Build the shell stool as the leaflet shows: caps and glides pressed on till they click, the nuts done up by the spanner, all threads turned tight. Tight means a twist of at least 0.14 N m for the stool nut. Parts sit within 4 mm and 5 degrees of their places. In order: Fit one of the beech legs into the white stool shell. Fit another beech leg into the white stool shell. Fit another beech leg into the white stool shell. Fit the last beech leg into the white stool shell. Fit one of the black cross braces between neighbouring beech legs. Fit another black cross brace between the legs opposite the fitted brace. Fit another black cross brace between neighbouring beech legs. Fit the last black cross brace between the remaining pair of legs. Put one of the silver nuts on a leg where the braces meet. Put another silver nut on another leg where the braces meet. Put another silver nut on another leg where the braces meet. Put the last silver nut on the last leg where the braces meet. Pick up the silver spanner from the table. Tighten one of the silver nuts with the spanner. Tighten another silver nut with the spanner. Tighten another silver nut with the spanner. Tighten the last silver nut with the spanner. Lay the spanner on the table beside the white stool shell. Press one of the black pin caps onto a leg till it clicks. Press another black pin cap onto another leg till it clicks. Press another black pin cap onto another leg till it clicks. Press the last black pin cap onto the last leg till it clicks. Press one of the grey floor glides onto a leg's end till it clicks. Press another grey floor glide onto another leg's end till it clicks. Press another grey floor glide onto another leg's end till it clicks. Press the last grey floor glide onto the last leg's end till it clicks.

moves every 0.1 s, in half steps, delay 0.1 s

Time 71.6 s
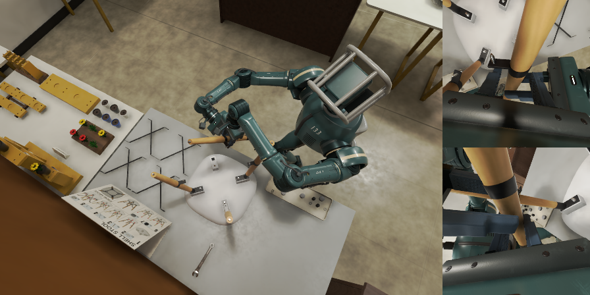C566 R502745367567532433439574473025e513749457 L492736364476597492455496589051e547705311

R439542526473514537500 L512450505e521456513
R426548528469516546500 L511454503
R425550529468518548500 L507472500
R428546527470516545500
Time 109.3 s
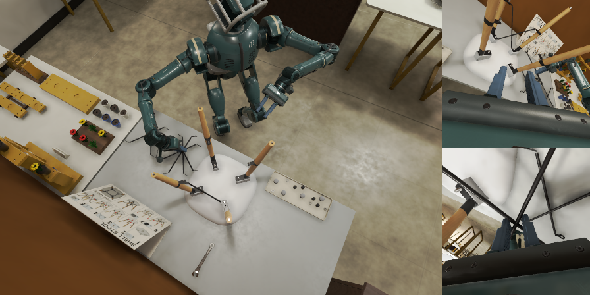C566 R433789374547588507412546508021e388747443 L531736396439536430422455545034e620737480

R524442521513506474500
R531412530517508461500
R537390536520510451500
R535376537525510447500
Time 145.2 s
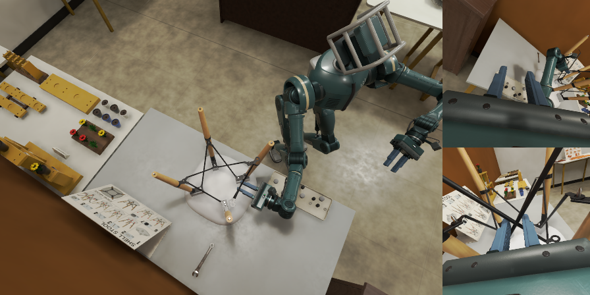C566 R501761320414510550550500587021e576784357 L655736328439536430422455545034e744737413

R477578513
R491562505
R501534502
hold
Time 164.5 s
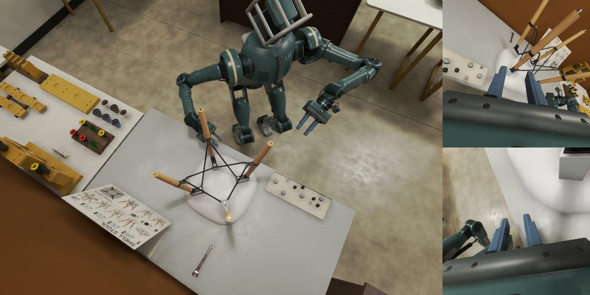C566 R485810396560576474430533437026e428781478 L573736372438536431423455546034e664737454

R614486490543534491500
R596480482535530493500
R573480479527524494500
R565478477522522494500e506474406
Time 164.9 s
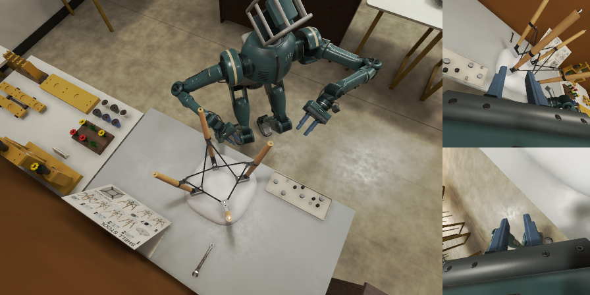C566 R508808394559579482421551467026e424774455 L573736372438536431423455546034e664737454

R560480472520522498500e516486412
R553482472516522500500e538522425
R551482473516522500500e558560437
R554480474517520502500e572566436
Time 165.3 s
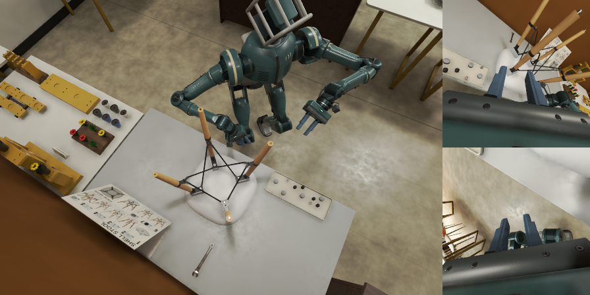C566 R521804389557581484418556488026e432779438 L573736372438536431423455546034e664737454

R562480464516526507500e588552420
R575480454516536512500e606538404
R582480446514542517500e623522397
R581484440508544523500e633504403
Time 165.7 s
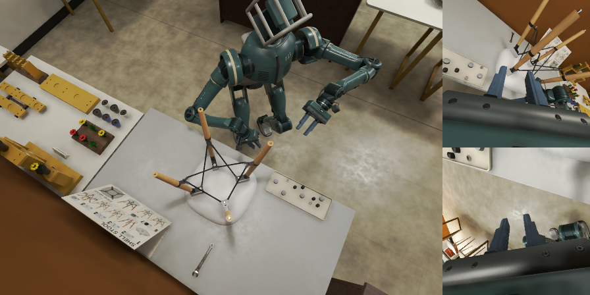C566 R535800380548586482415550514026e455788418 L573736372438536431423455546034e664737454

R579492436500544528500e629480412
R577502433493540532500e611450420
R572512429483536535500e597430428
R567524427474532536500e593426442
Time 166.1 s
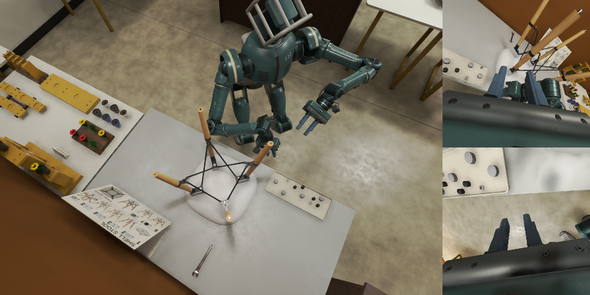C566 R553799365520593470414531541026e480778399 L573736372438536431423455546034e664737454

R559532427470528536500e596430459
R549534425465522539500e601432472
R530530427462516543500e597434484
R502520432465512543500e584440493
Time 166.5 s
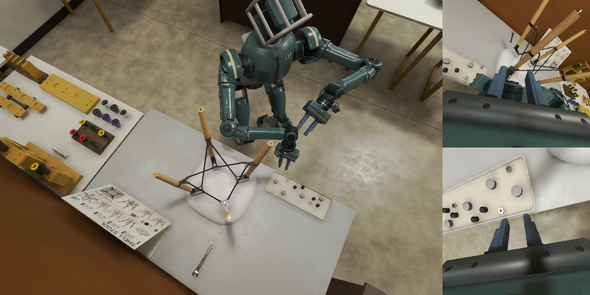C566 R565806349484584448416517552026e503763392 L573737372438536431423455546034e664737454

R470504436469508543500e554442497
R438494436473502541500e515446494
R427494441478496531500e485466490
R438502448483492519500
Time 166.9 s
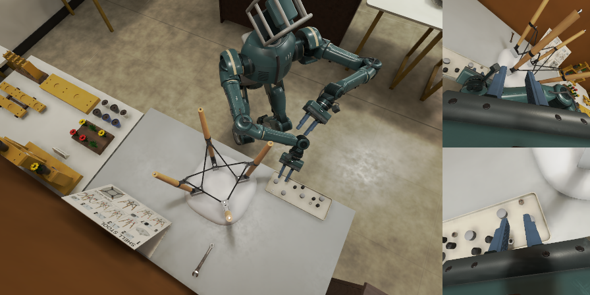C566 R556806335459560432415502553026e509752391 L573736372438536431423455546034e664737454

R460506463490492510500
R483504482
hold
hold
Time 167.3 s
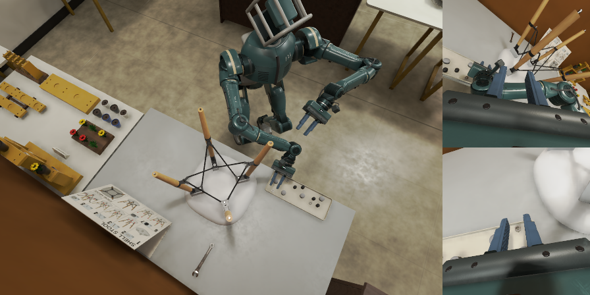C566 R549807329458553427413499550026e505752391 L573736372438536431423455546034e664737454

hold
hold
R501502502
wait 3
R500514496
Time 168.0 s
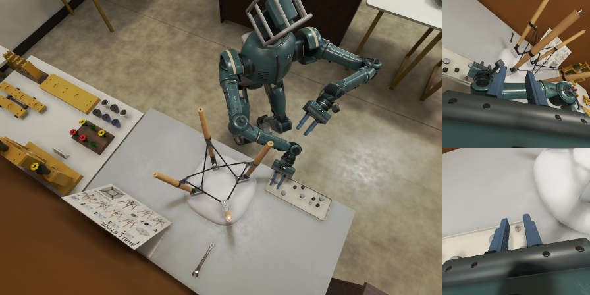C566 R549807329458553427413499550026e505753391 L573736372438536431423455546034e664737454

R498528489
R496540486
R495542484497500499500
R497536488
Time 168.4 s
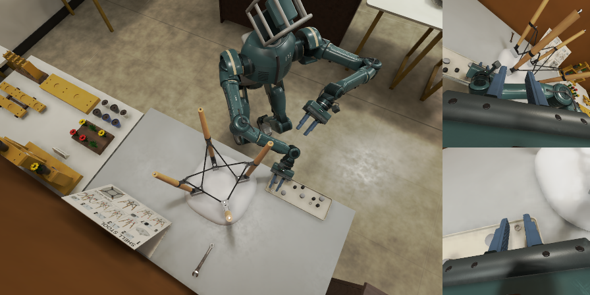C566 R549815326458553427413500550026e507757392 L573736372438536431423455546034e664737454

R498524492e511506503
R498512497
hold
hold
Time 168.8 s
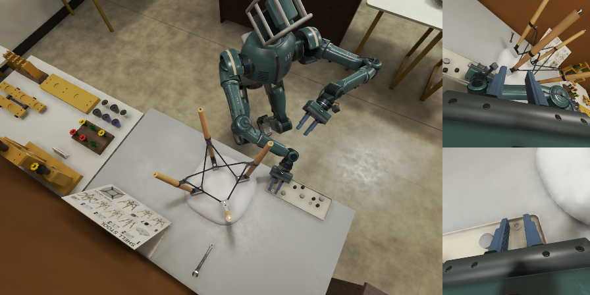C566 R548818325458553426413500550026e509758392 L573736372438536431423455546034e664737454

R500502500500500500474
hold
hold
hold
hold
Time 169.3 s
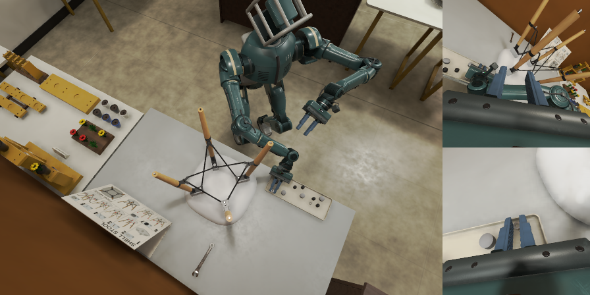C566 R548818325458552426413500550012e509758392 L573736372438536431423455546034e664737454

hold
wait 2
R500472500 L503470494491498512500
R502444503502500499500 L505442488482498522500
R513432515508504491500 L503456494487500514500
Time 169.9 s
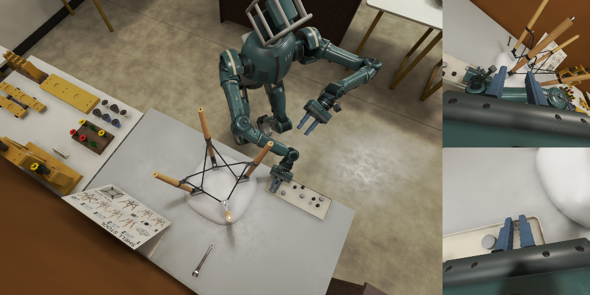C566 R549812325458553426413500550012e507755391 L574730371435526428427452548034e665738455

R529442534515510482500 L502486499496500505500
R544470556527516471500 L502498499
R559498575535518461500
R562522584540518456500
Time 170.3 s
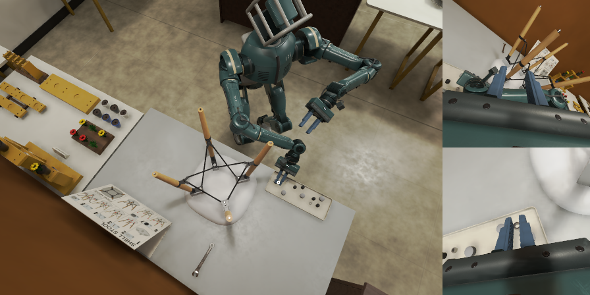C566 R558805337465574442420508559012e507750391 L574728370435524428428452549034e665738455

R560536588540518454500
R553544592542518453500
R545550594542516453500
R531558598542510453500
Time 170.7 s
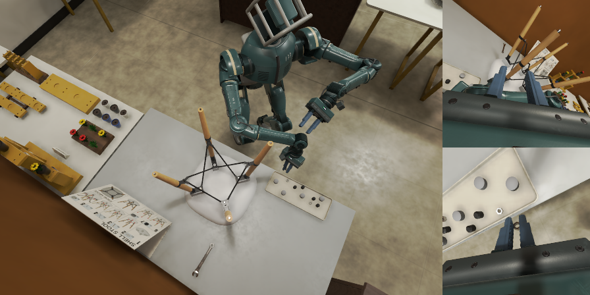C566 R570814357490596472433514573012e503758391 L574728370435524428428452549034e665738455

R511564600540504454500
R482566598533498458500
R458562591526494462500e382554528
R435552579517488469500
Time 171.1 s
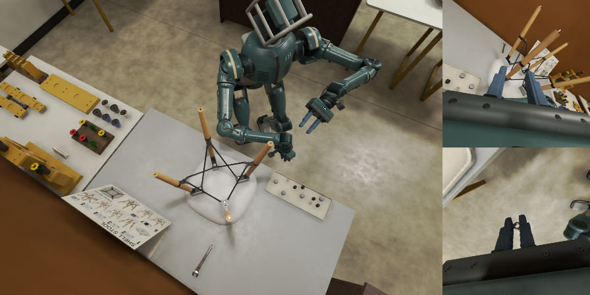C566 R567827378521598497438516576012e482772396 L574728370435524428428452549034e665738455

R415542569509482476500 L500500500
R402528559502480480500
R393514550496478486500
R389496540491478492500
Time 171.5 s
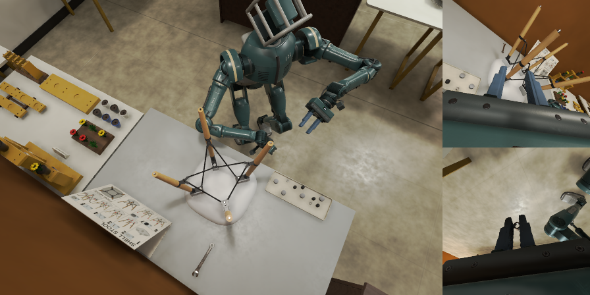C566 R547833392536593504430524567012e454773407 L574728370435524428428452549034e665738455

R388482534487480494500
R389470527484480496500
R389462520483480498500
R391454514479480500500
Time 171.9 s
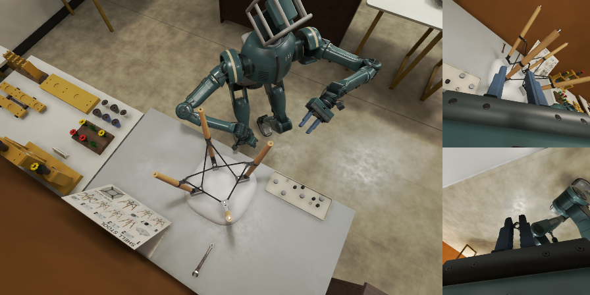C566 R522827398539592498422534552012e432759423 L574728370435524428428452549034e665738455

R391448507478480501500
R392446500476480502500
R392446493474480503500
R392448484471478505500e474414607
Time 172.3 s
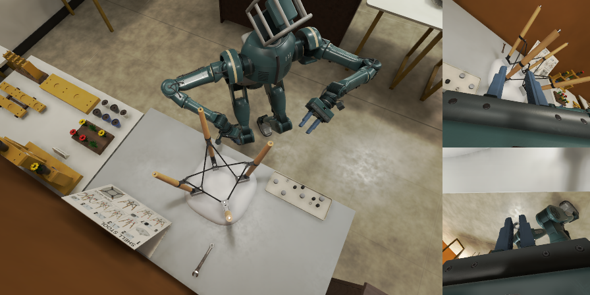C566 R499815399539591487415541533012e419738445 L574728370435524428428452549034e665738455

R391452475469476506500
R394458460469474506500
R396462447467470507500
R404468433464468509500
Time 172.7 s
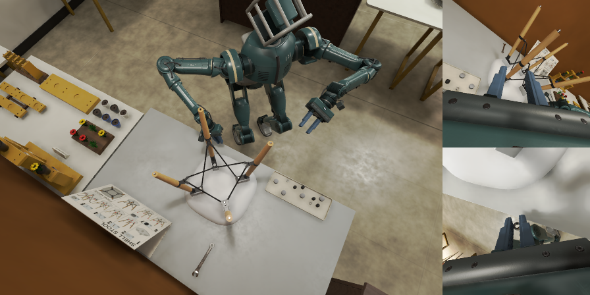C566 R475805391539588473409542505012e418726464 L574728370435524428428452549034e665739455

R410470420461468509500e495520519
R422470409458466508500
R434466402457466509500
R445460396454468508500
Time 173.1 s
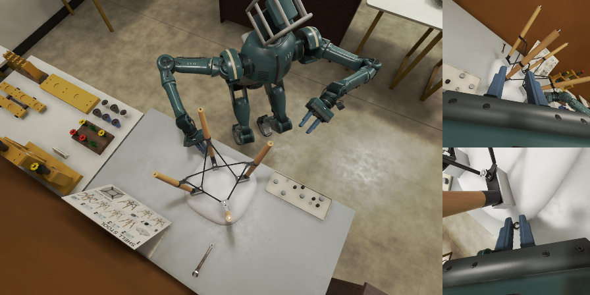C566 R458798371543579457410533471012e417732464 L574728370435524428428452549034e665738455

R453454393451470507500
R462450393450472506500
R470448392452472505500
R481454398456474504500
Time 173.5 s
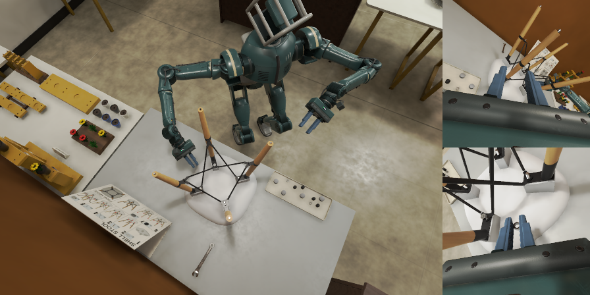C566 R449787348552563442419514443012e417739453 L574728370435524428428452549034e665738455

R492464410463480503500
R510490432476488502500
R522512455
R517514477
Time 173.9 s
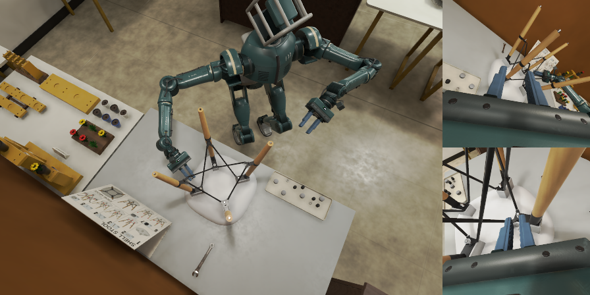C566 R450784332557552437425502434012e421742440 L574728370435524428428452549034e665738455

R505506493
hold
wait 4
L498500501
hold
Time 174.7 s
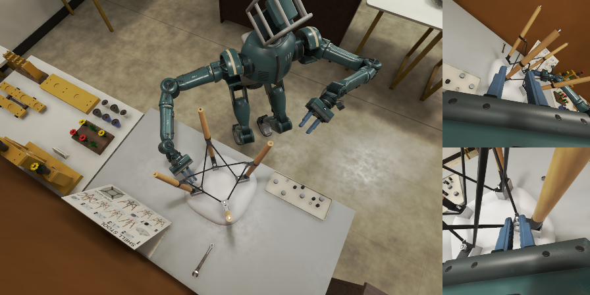C566 R451785331557552437425502434012e421742439 L574728370435524428428452549034e665738455

hold
hold
R508508493
R516516484
R525524476499498498500
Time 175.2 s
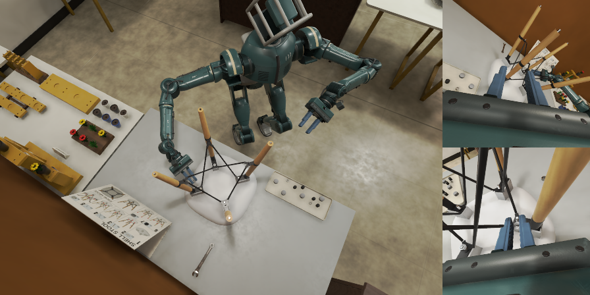C566 R452786330557552437425501434012e422743437 L574728370435524428428452549034e665738455

R527528475
R524524477
R516516484
R508516491
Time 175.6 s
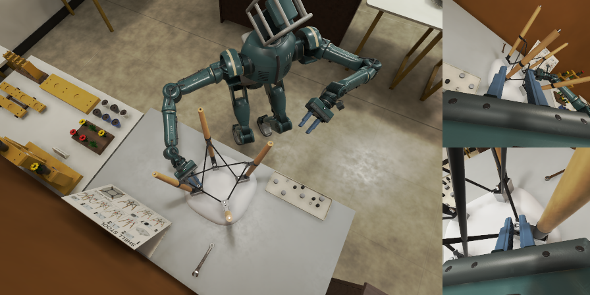C566 R457791325558552437426502433012e424744432 L574728370435524428428452549034e665738455

R502516496
R500512500
R500508500
hold
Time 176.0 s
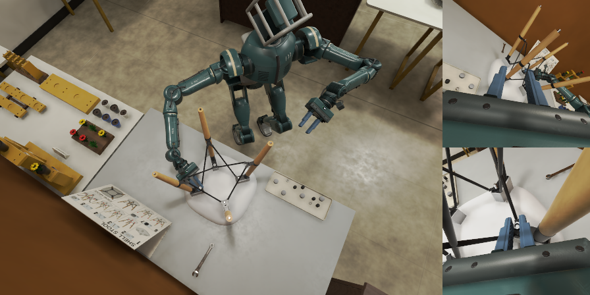C566 R457794324558552437426502433012e425745431 L574728370435524428428452549034e665738455

hold
hold
R500500500500500500510
R500500500500500500506
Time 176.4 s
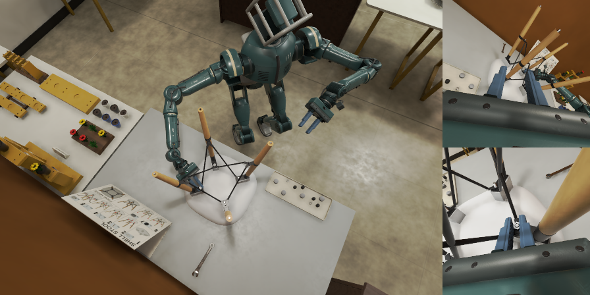C566 R458795324558552437426502433018e425745431 L574728370435524428428452549034e665738455

hold
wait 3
R487486514 L498528489499500494492
R475470528 L494560478499500487500
R468464532 L494590469499500482500
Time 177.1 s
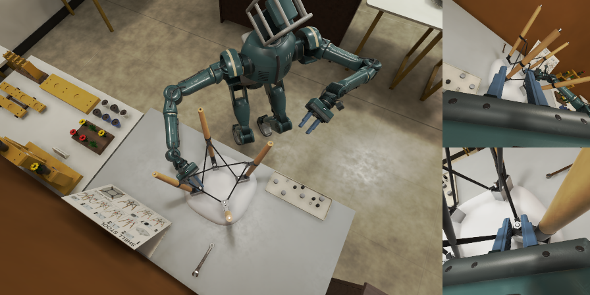C566 R456793326558552437426502433018e423744434 L574733369436526428426454549028e664740454

R473468529 L494608462499500478500e484530479
R485480518 L494618457499500475500e480530477
L494618457499500475500e472534472
R500500500 L494620457499500475500e471538473
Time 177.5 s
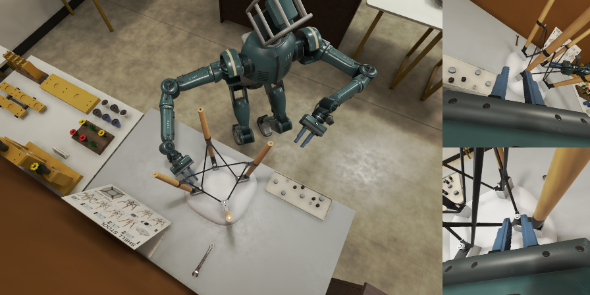C566 R451787331558552437426502433018e421743439 L572756360441536428419468550026e659747448

L497622458499500475500e469536474
L498620460498500476500e463538473
L496616461498500476500e463538475
L497614463499498475500e457538474
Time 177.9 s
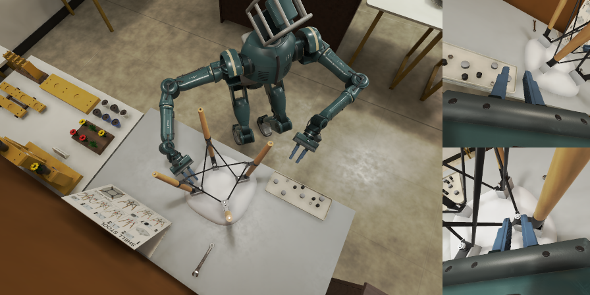C566 R451787331558552437426502433018e421743439 L571783350449545427415484550026e651756442

L498604464499498478500e457536477
L499586470499500482500
L500564479499500487500
L498534489499500491500
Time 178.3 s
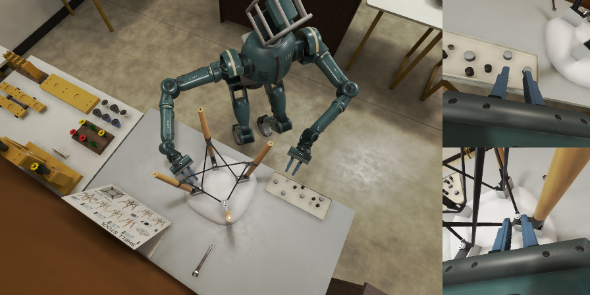C566 R451787331558552437426502433018e421743439 L571804343456552427413498550026e642762438

L501512497
L502500499
hold
hold
